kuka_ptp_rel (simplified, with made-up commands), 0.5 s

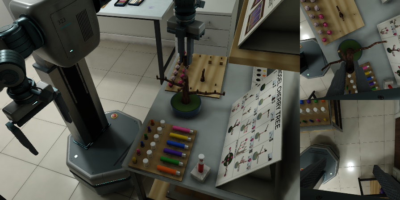R joints 98 80 -78 135 105 -103 57, 382 -400 288, 0 0 -100, 0 -100 0, 128. L joints 124 26 -123 106 117 -68 153, 570 124 279, 0 0 -100, 100 -4 0, 21. Torso joints 687. Camera 950 -577 868, -46 54 -71, 82 55 -11

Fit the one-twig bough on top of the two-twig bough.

L: PTP_REL {A1 -1.24, A2 -0.34, A3 -0.41, A4 0.15, A5 -1.24, A6 1.10, A7 0.69}
L: GRIP(0.4)
